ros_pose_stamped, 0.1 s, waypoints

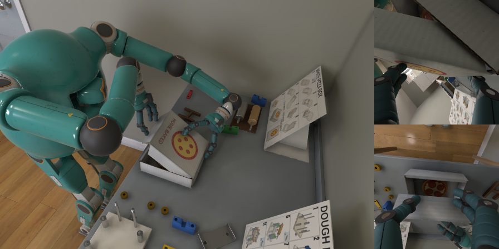R 353 37 158, 28 0 -96, -14 99 -4, 63, tips 0 -41 146, 12 39 146, -12 39 147. L 535 70 95, -37 -84 -41, 72 2 -69, 119, tips 0 69 146, 12 -66 147, -12 -68 146. Base. Camera 678 -566 798, -21 70 -68, 94 34 7
right_pose: {position: {x: 0.3533, y: 0.0372, z: 0.1582}, orientation: {x: -0.071, y: 0.987, z: -0.008, w: 0.141}}
right_gripper: {position: 0.0628}
right_thumb: {thumb_x: 0.0000, thumb_y: -0.0407, thumb_z: 0.1457}
right_index: {index_x: 0.0115, index_y: 0.0393, index_z: 0.1463}
right_middle: {middle_x: -0.0115, middle_y: 0.0392, middle_z: 0.1468}
left_pose: {position: {x: 0.5355, y: 0.0703, z: 0.0953}, orientation: {x: 0.447, y: 0.710, z: -0.538, w: 0.081}}
left_gripper: {position: 0.1191}
left_thumb: {thumb_x: 0.0000, thumb_y: 0.0692, thumb_z: 0.1457}
left_index: {index_x: 0.0115, index_y: -0.0660, index_z: 0.1473}
left_middle: {middle_x: -0.0115, middle_y: -0.0680, middle_z: 0.1462}
base: {forward: 0.0000, left: 0.0000, turn_left: 0.000}

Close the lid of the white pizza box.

right_pose: {position: {x: 0.3610, y: 0.0373, z: 0.1315}, orientation: {x: -0.071, y: 0.987, z: -0.008, w: 0.142}}
right_thumb: {thumb_x: 0.0000, thumb_y: -0.0406, thumb_z: 0.1459}
right_index: {index_x: 0.0115, index_y: 0.0391, index_z: 0.1463}
right_middle: {middle_x: -0.0115, middle_y: 0.0400, middle_z: 0.1468}
left_pose: {position: {x: 0.5321, y: 0.0698, z: 0.0916}, orientation: {x: 0.479, y: 0.710, z: -0.508, w: 0.094}}
left_thumb: {thumb_x: 0.0000, thumb_y: 0.0701, thumb_z: 0.1455}
left_index: {index_x: 0.0115, index_y: -0.0680, index_z: 0.1472}
left_middle: {middle_x: -0.0115, middle_y: -0.0680, middle_z: 0.1461}
base: {forward: 0.0006, left: 0.0003, turn_left: 0.000}
